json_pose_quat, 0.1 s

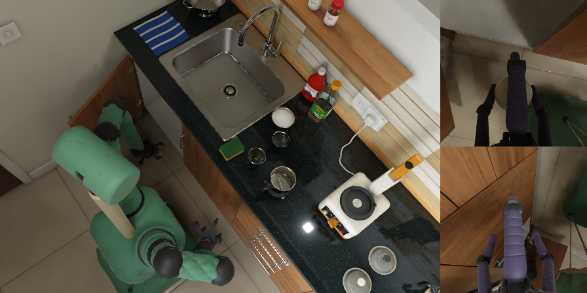R 314 -164 556, 61 35 -71, -61 -36 -71, 84. L 350 402 385, 49 9 -86, 58 -77 25, 72. Camera -5 -418 2508, 28 27 -92, 80 -60 7
{"right": {"position": [0.314, -0.164, 0.556], "rotation": [0.332, -0.800, 0.461, -0.193], "gripper": 0.084}, "left": {"position": [0.350, 0.402, 0.385], "rotation": [0.045, 0.906, 0.333, 0.256], "gripper": 0.072}}

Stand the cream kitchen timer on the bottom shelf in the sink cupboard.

{"right": {"position": [0.314, -0.164, 0.552], "rotation": [0.332, -0.800, 0.461, -0.192]}, "left": {"position": [0.350, 0.401, 0.381], "rotation": [0.045, 0.907, 0.333, 0.256], "gripper": 0.063}}
